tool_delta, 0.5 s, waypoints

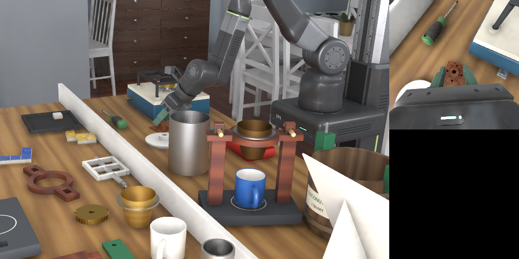R -84 589 1687, -54 79 29, 48 0 88, 43. Base. Camera 1403, 1 34 94, 100 -4 0

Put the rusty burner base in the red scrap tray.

R500500500500500500457 B500500500
